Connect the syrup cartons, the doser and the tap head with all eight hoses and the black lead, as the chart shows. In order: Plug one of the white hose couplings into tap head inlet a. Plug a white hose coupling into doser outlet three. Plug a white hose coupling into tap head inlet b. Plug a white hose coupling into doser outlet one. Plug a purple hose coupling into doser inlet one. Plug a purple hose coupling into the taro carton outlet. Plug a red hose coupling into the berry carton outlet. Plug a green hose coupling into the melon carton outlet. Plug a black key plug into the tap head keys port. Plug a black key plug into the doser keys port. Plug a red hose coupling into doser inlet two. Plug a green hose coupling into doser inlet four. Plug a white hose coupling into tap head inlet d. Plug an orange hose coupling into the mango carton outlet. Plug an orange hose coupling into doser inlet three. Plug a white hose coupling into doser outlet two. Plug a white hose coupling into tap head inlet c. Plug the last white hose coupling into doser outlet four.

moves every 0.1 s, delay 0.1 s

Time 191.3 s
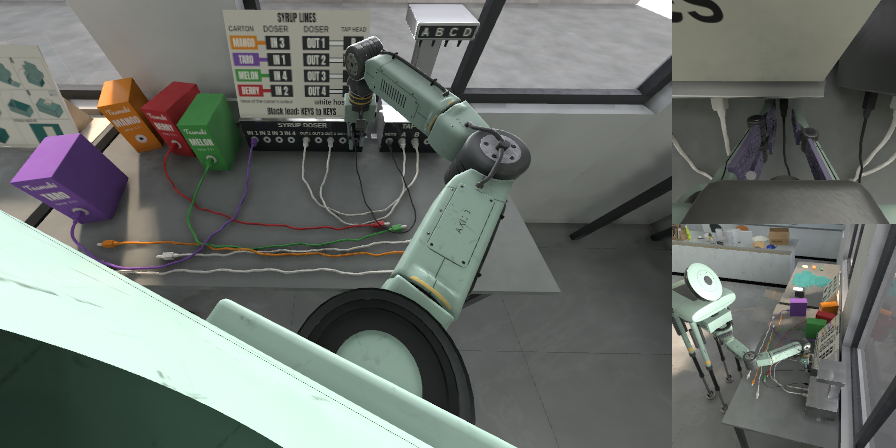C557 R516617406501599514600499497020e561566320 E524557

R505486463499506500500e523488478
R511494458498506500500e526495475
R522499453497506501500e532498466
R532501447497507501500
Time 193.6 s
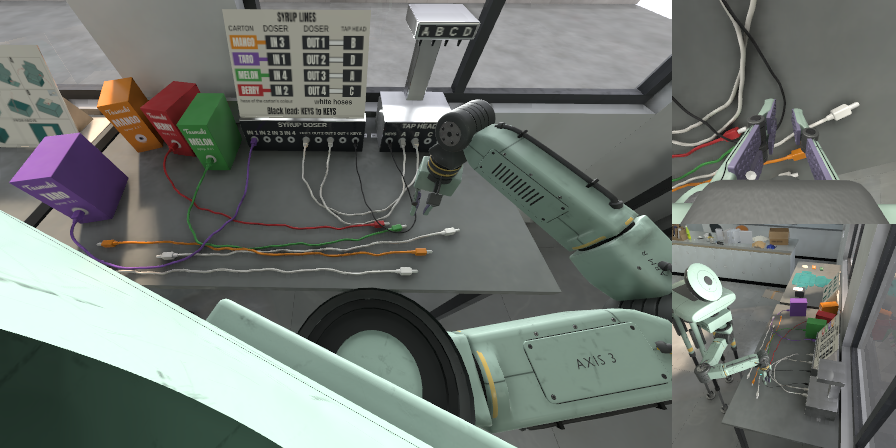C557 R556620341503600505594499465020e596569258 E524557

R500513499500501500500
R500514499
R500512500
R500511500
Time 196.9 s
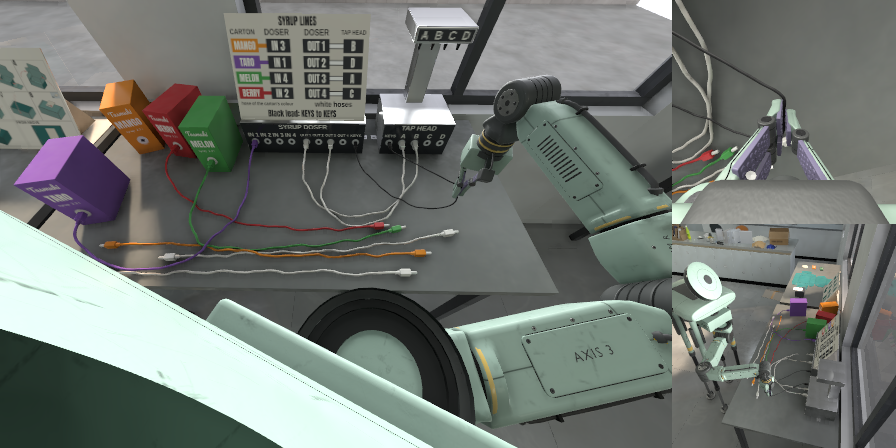C557 R585616352501600505594500465002e596568260 E524557

R518534504e500517501
R513529501e501514500
R509522498e501510499
R508513497
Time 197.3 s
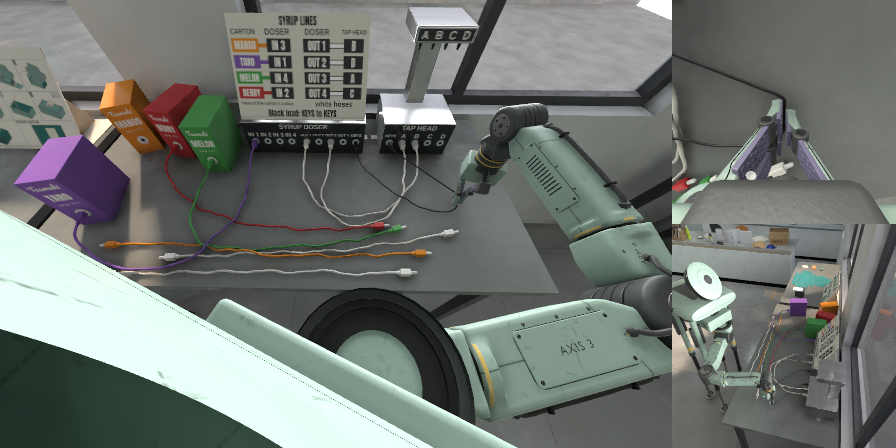C557 R591630356501600506594501466002e596576262 E524557

R507508495
R506504495
hold
hold
R500500500500500500500
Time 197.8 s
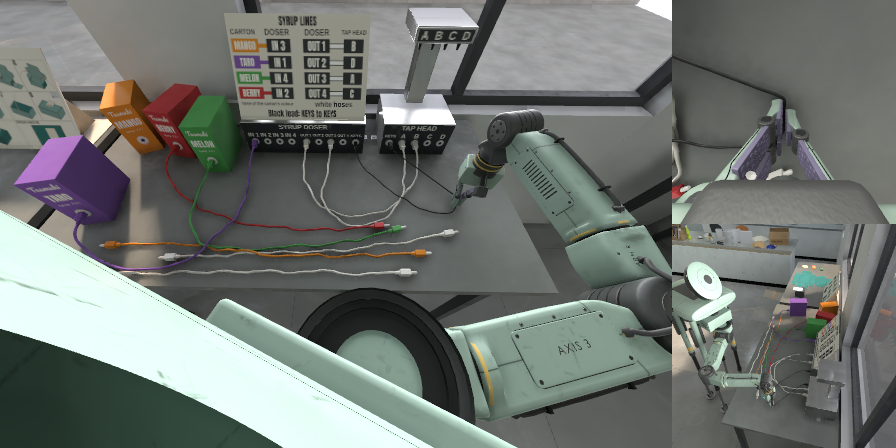C557 R591631356501600507594501466002e596576262 E524557

hold
hold
hold
hold
R500500500500500500500
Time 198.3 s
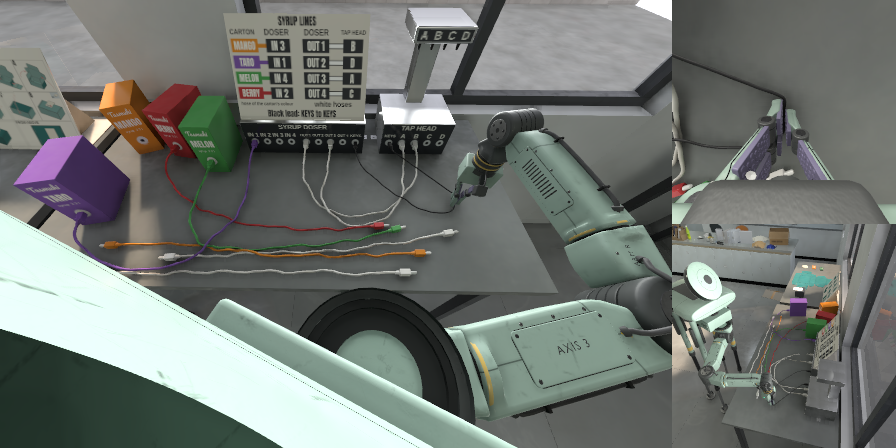C557 R590631357501600507594502467002e596577262 E524557

hold
hold
hold
R500500500500500500500
hold
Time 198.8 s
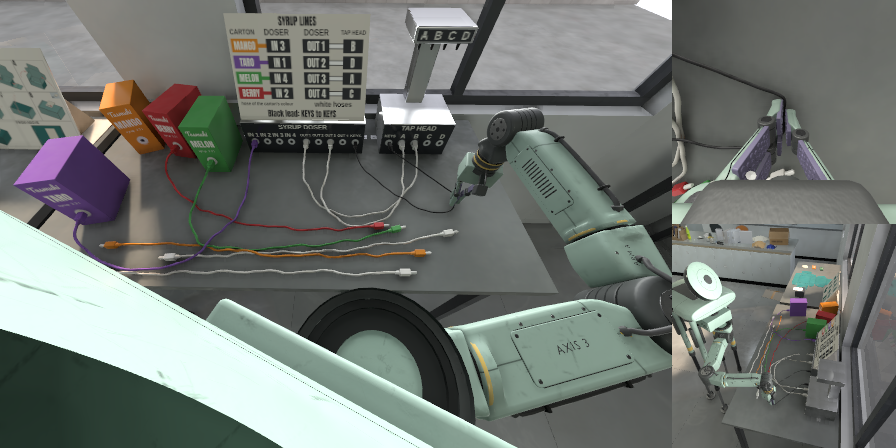C557 R590631357500600508595503468002e596577262 E524557

hold
hold
R501501499500500500522
hold
hold
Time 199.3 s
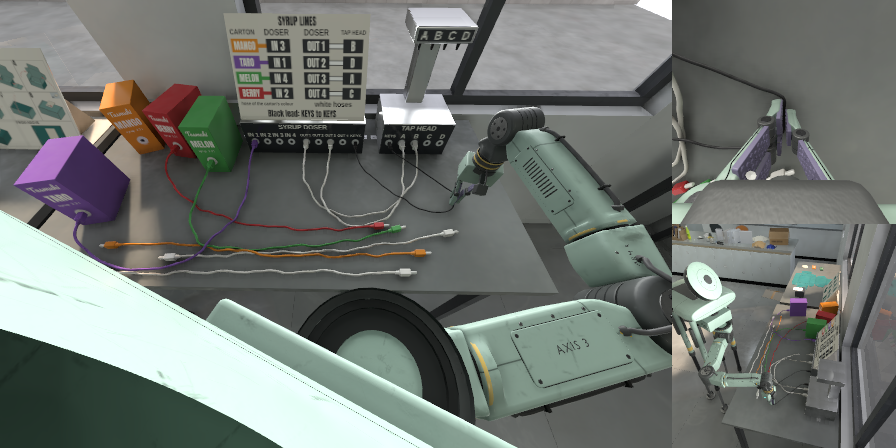C557 R590630357500600508595503468004e596577262 E524557

hold
R499501500
hold
hold
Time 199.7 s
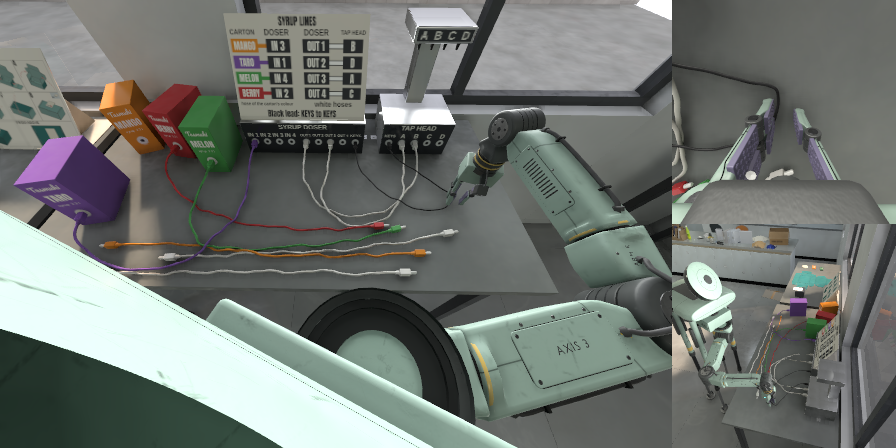C557 R590630357500600508595503468024e596577262 E524557

hold
R504496496
R508490492
R507476493
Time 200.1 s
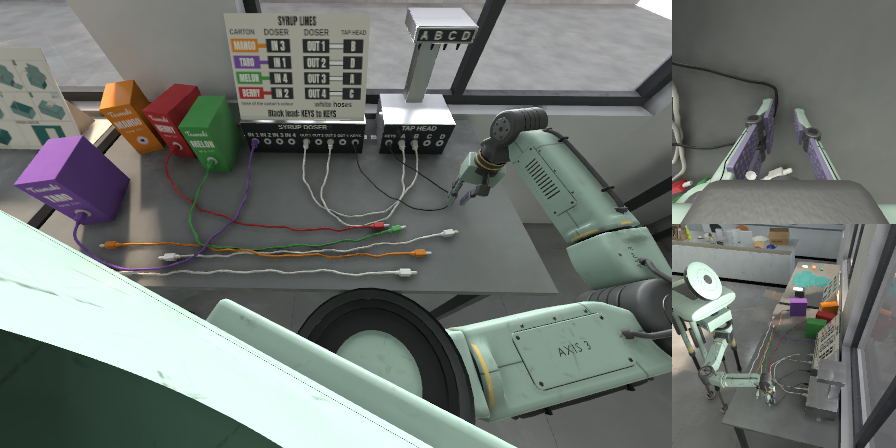C557 R591629356500600508595503468024e596577261 E524557

R503464497500501500500
R500460499500505500500e499477501
R498465498500508499500e499479499
R491474495501514499500e499484497
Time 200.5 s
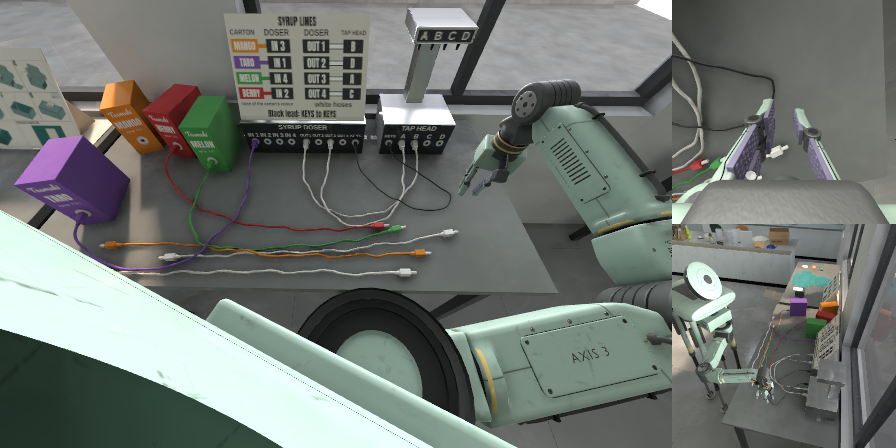C557 R592615354500600509593503463024e596570260 E524557

R480482492502519500500e500490491
R466493487502521499500e500492489
R452501482502523499500
R444509478502523499500
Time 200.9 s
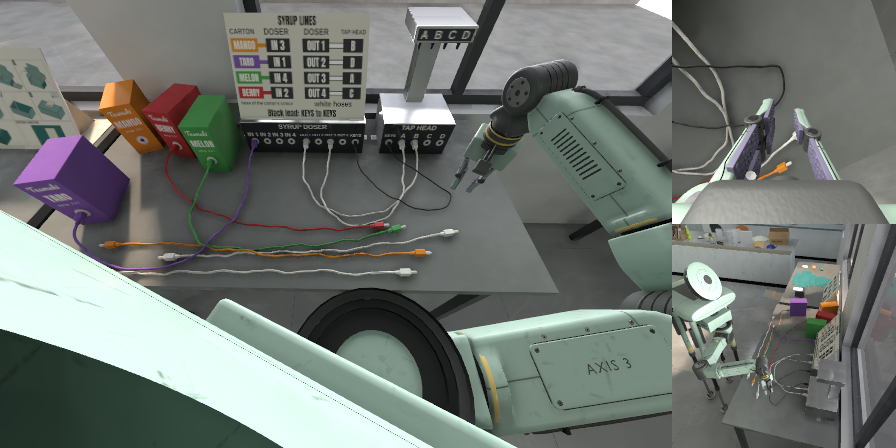C557 R580608350505599511579503438024e596564257 E524557

R441513477502523499500
R439516477501523499500e499493507
R441517478501522499500e497490516
R444518480501523498500
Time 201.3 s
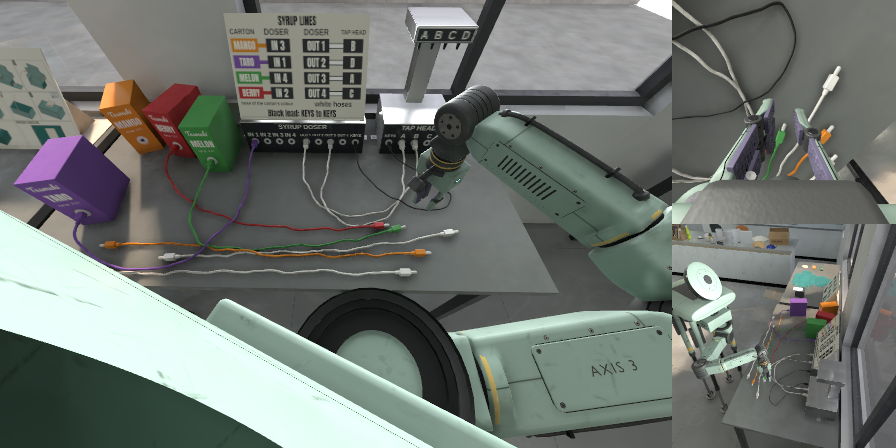C557 R554614340512599511552503415024e595563256 E524557

R451517483501523498500
R460514486500521499500
R470512489500519499500
R479509493500514500500
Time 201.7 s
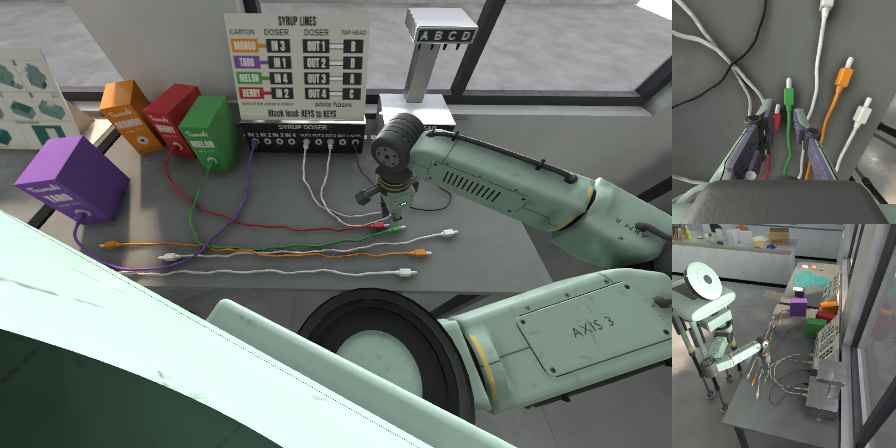C557 R533621332519598507519504402024e592559272 E524557

R488505496500508500500
R495502498
hold
hold
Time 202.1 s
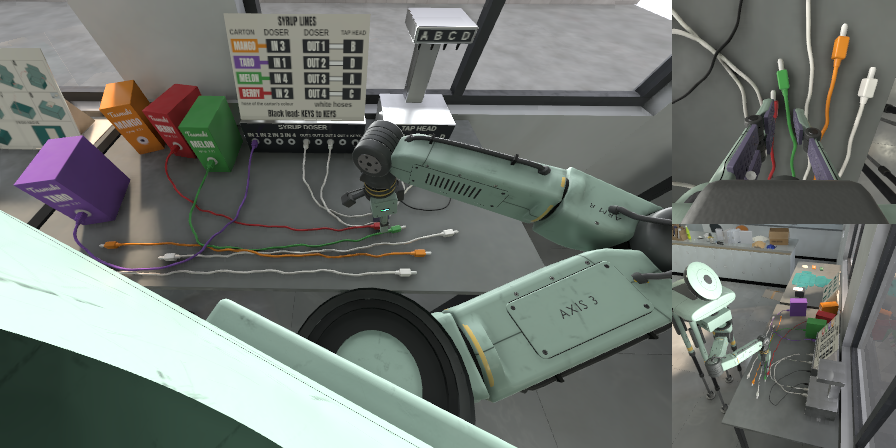C557 R530623331520598506512503401024e591559275 E524557

R500500500
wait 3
R496499506499502500500
R493498511498503499500e492494519
R493498511497503499500e490492520
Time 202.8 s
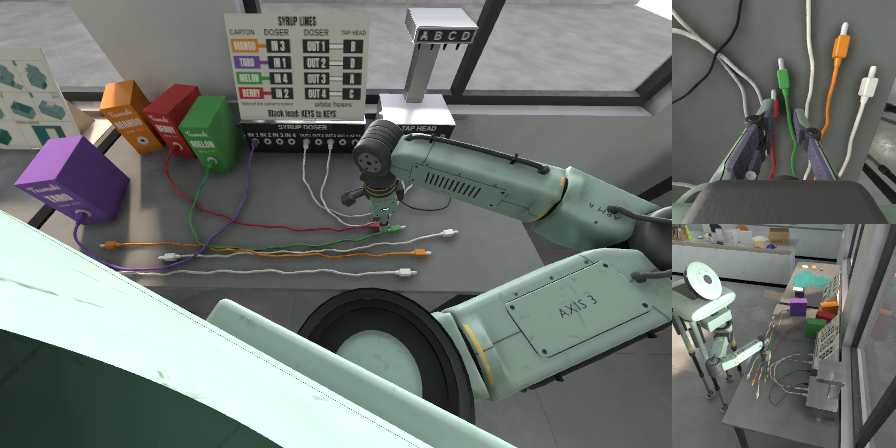C557 R529623332520598505510503401024e590559277 E524557

R494498509498503499500
R496499506
hold
R500500500500500500500
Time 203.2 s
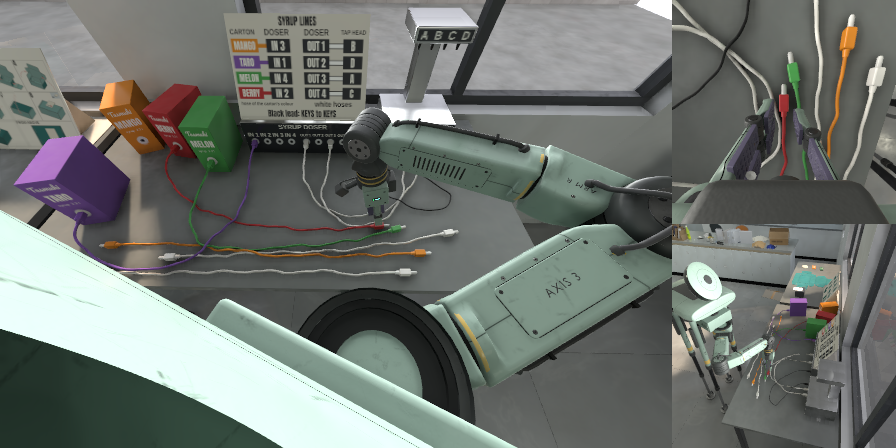C557 R526622336522598501507500400024e587556283 E524557

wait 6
R501500500
hold
hold
hold
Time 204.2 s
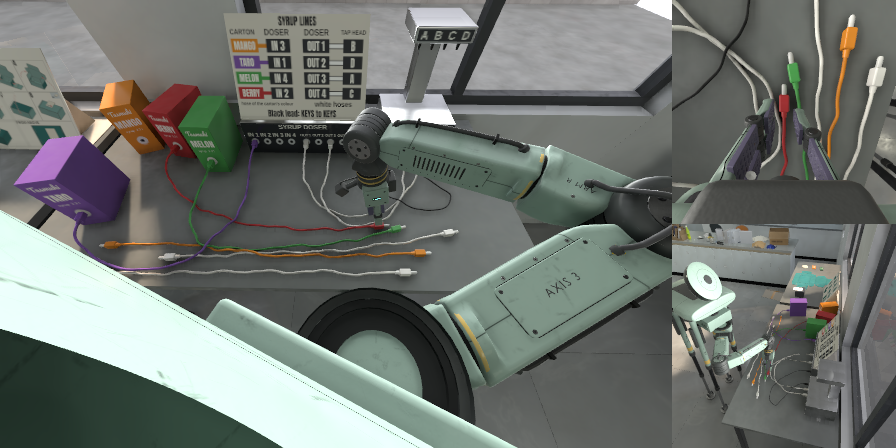C557 R527622336522598501507500400024e587556283 E524557

R504504501499500504500
R507508501499500509500
R507511501499500512500
R506512500500500512500
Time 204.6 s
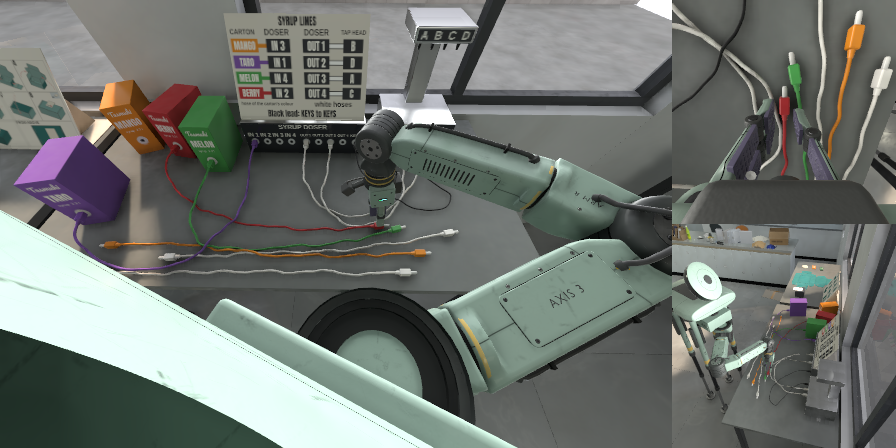C557 R529624336513599500507499400024e590560280 E524557

R503512500500500508500
R501510500
R500509500500500501500
R500508500
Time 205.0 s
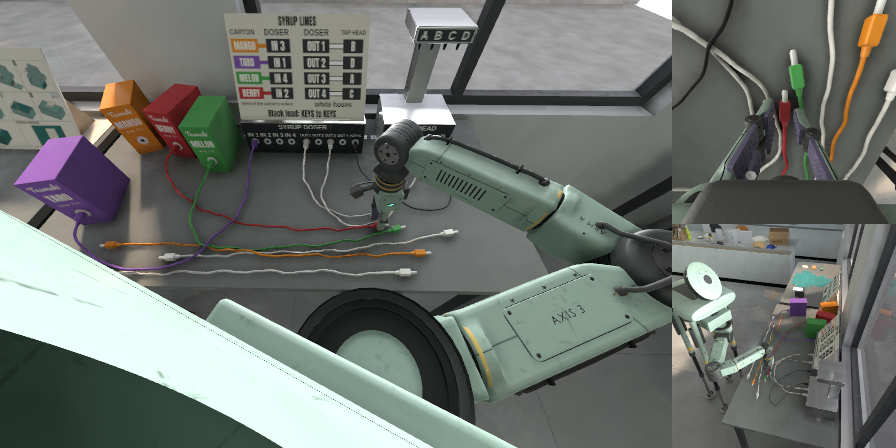C557 R530629336503600500507500400024e593568273 E524557

R500506500
R500505500
hold
hold
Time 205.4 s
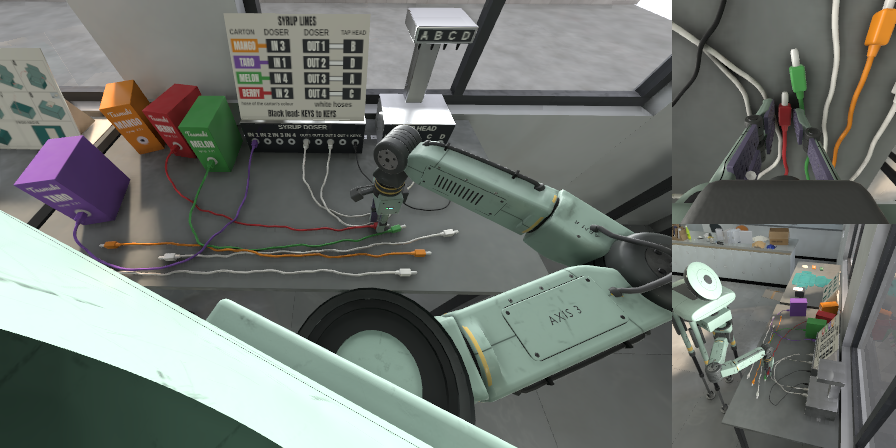C557 R530632336502600500507500400024e593570273 E524557

hold
R500500500500500500488
hold
hold
hold
